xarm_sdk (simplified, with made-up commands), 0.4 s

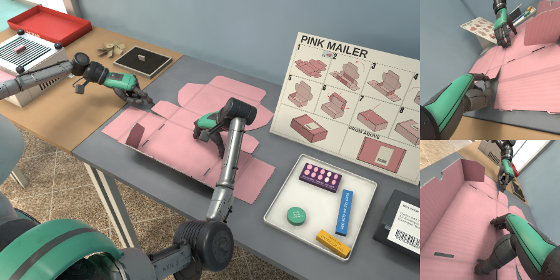R 619 -81 15, 2 2 -100, 27 96 3, 96, tips 16 -11 123, 21 106 124, 4 106 125, -13 107 122, -28 104 102. L 664 239 4, 15 -25 -96, -46 84 -29, 0, tips 32 -78 94, 28 -106 122, 5 -40 64, -10 -37 58, -22 -38 54. Base. Camera 29 -494 783, 57 40 -72, 53 -85 -5
right.set_servo_cartesian([619.4, -80.8, 15.0, 178.5, 0.9, 164.5])
right.set_gripper_position(850)
right.move_thumb(15.8, -11.1, 122.5)
right.move_index(21.1, 105.6, 124.2)
right.move_middle(4.1, 106.0, 125.0)
right.move_ring(-12.6, 106.7, 121.6)
right.move_little(-28.2, 104.4, 102.2)
left.set_servo_cartesian([664.4, 238.6, 3.5, -162.9, 0.4, -151.2])
left.set_gripper_position(0)
left.move_thumb(32.4, -77.9, 94.2)
left.move_index(28.3, -106.0, 122.5)
left.move_middle(5.3, -40.0, 63.9)
left.move_ring(-9.6, -37.3, 58.5)
left.move_little(-22.2, -37.6, 54.3)
base.move(0.0, 0.0, 0.0)

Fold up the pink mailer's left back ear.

right.set_servo_cartesian([618.3, -82.4, -3.1, 180.2, -0.2, 164.2])
right.move_thumb(18.9, -7.8, 123.4)
right.move_middle(3.0, 106.6, 126.7)
right.move_little(-28.2, 104.3, 102.2)
left.set_servo_cartesian([665.3, 215.9, 24.0, -161.9, -0.2, -152.3])
left.move_thumb(32.3, -77.9, 94.2)
left.move_index(34.6, -124.7, 113.2)
left.move_ring(-9.6, -37.3, 58.4)
left.move_little(-21.3, -37.0, 54.7)
base.move(0.0, 0.0, -0.1)
